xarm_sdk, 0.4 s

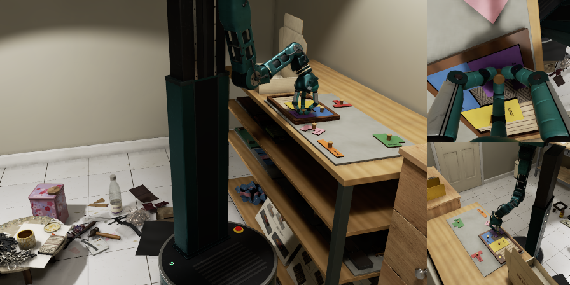R 122 354 44, -1 -2 -100, -96 -29 2, 8, tips 0 -12 151, 11 6 151, -10 6 151. Base. Camera 1185 -946 675, -71 56 -42, 62 79 -1
arm.set_servo_cartesian([122.2, 354.4, 44.4, 179.1, -0.8, -72.9])
arm.set_gripper_position(43)
arm.move_thumb(0.0, -12.3, 150.6)
arm.move_index(11.1, 6.4, 150.8)
arm.move_middle(-9.5, 5.5, 150.6)
base.move(0.0, 0.0, 0.0)

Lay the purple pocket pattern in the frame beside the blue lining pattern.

arm.set_servo_cartesian([123.0, 354.0, 42.5, 179.1, -0.7, -72.9])
arm.set_gripper_position(46)
arm.move_thumb(0.0, 5.5, 140.6)
arm.move_index(-11.9, -8.6, 133.8)
arm.move_middle(15.4, -7.5, 132.6)
base.move(0.1, 0.0, 0.0)
